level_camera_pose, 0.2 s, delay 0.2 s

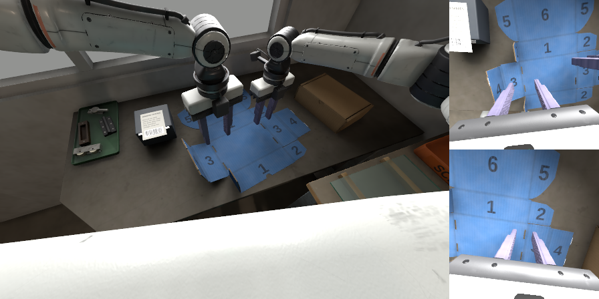R 142 475 427, 0 100 -1, 87 1 49, 42. L -22 403 296, 2 100 0, 87 -2 49, 57. Base. Head -7 59. Camera 1266, 0 85 52, 100 0 0
R535619357500600499587501549042 L494601324502600500587498549057 B500500500 E500500

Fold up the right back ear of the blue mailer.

R547622377499600498587502549000 L504621332499600500587501549090
